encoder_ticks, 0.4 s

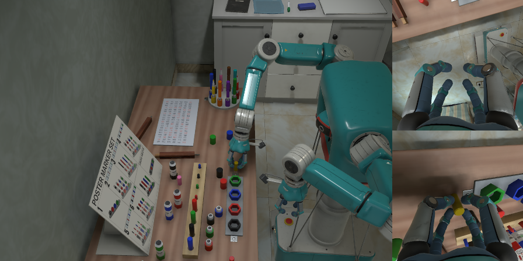R joints 108 18 -107 84 105 -43 39, 463 65 35, 12 25 -96, 73 64 25, 22, tips 0 -17 123, 17 0 123, 0 19 123, -18 0 123. L joints 136 113 -115 129 -69 96 -20, 300 420 237, -1 1 -100, 52 -86 -1, 31, tips 0 22 123, 22 0 123, 0 -22 123, -22 0 123. Torso joints 347. Base. Camera 481 1178 1259, 9 -73 -68, -100 -9 -4
3276,2254,826,3001,3240,1562,2497,22,0,-17,123,17,0,123,0,19,123,-18,0,123,3597,3338,736,3516,1266,3138,1818,31,0,22,123,22,0,123,0,-22,123,-22,0,123,347,0,0,2048

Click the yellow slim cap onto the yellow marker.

3277,2256,829,3002,3242,1558,2495,0,0,-10,123,10,0,123,0,10,124,-10,0,123,3596,3338,736,3516,1266,3137,1818,31,0,23,123,23,0,123,0,-22,122,-22,0,123,347,0,0,2048
